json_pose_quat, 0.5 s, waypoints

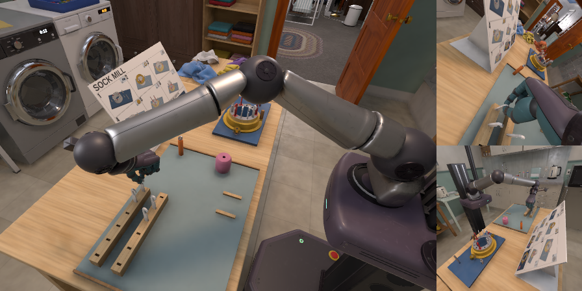R 633 209 97, 0 0 -100, 11 -99 0, 0, tips 15 39 124, 17 53 125, 7 44 71, -10 40 63, -21 39 57. Base. Camera 286 516 624, 28 -69 -67, -90 -43 7
{"arm": {"position": [0.633, 0.209, 0.097], "rotation": [0.001, 0.998, 0.057, 0.002], "gripper": 0.000, "thumb": [0.015, 0.039, 0.124], "index": [0.017, 0.053, 0.125], "middle": [0.007, 0.044, 0.071], "ring": [-0.010, 0.040, 0.063], "little": [-0.021, 0.039, 0.057]}, "base": [0.000, 0.000, 0.000]}

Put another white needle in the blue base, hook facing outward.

{"arm": {"position": [0.626, 0.186, 0.159], "rotation": [0.001, 0.998, 0.062, 0.001], "thumb": [0.016, 0.047, 0.121], "index": [0.018, 0.044, 0.122], "middle": [0.007, 0.044, 0.066], "ring": [-0.010, 0.040, 0.058], "little": [-0.021, 0.040, 0.053]}}
